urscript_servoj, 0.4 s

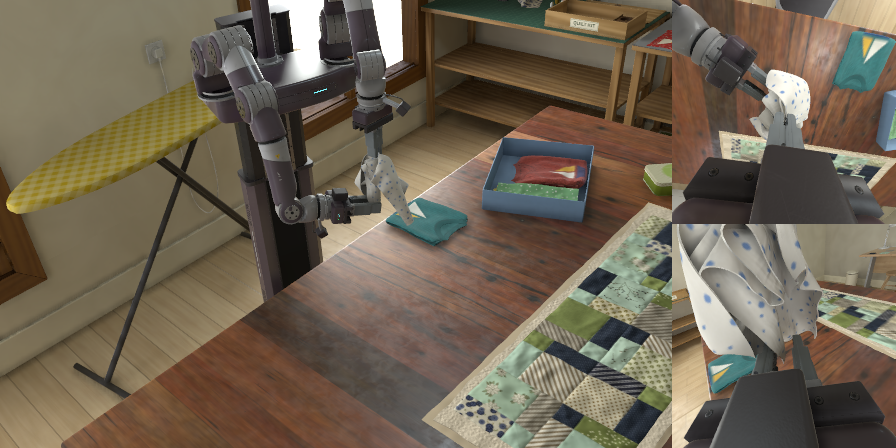R joints -3 69 47 48 -78 -76 15, 491 45 277, 21 96 -17, 98 -22 1, 24. L joints -17 31 18 92 0 39 -145, 469 66 417, 0 -1 -100, -32 95 -1, 3. Torso joints 989. Base. Camera 1784 -618 1214, -76 32 -56, 44 89 -9
servoj([-0.0511, 1.2044, 0.8214, 0.8440, -1.3564, -1.3325, 0.2586]) # right
rq_move(190) # right
servoj([-0.2907, 0.5380, 0.3077, 1.6047, 0.0059, 0.6827, -2.5309]) # left
rq_move(246) # left
set_torso([0.989])
set_base([0.000, 0.000, 0.0000])

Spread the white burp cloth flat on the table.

servoj([-0.0521, 1.2050, 0.8216, 0.8425, -1.3551, -1.3328, 0.2546]) # right
rq_move(223) # right
rq_move(240) # left
set_base([0.000, 0.000, 0.0001])
